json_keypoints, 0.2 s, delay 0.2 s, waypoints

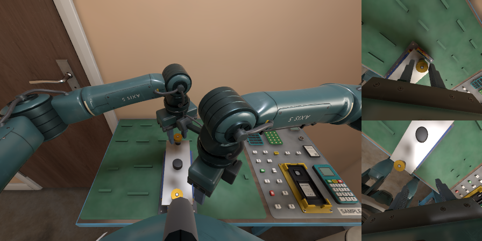R 273 -64 154, 0 -1 -100, 81 -59 1, 69. L 452 10 111, 1 0 -100, 49 -87 1, 37. Base. Head 0 43. Camera 112 0 502, 73 0 -68, 0 -100 0
{"right": {"points": [273.2, -62.5, 274.1, 237.5, -37.8, 153.8, 309.0, -90.3, 154.5]}, "left": {"points": [450.5, 9.8, 231.1, 465.9, -15.3, 111.3, 437.8, 34.4, 110.9]}, "base": [0.0, 0.0, 0.000], "head": [-0.001, 0.751]}

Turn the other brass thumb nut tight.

{"right": {"points": [283.4, -162.7, 284.1, 247.4, -136.9, 163.9, 318.8, -191.2, 164.3]}, "left": {"points": [450.1, 8.9, 230.9, 478.7, 0.9, 111.1, 424.1, 17.9, 110.6]}, "base": [-0.2, 0.0, 0.000], "head": [-0.013, 0.752]}
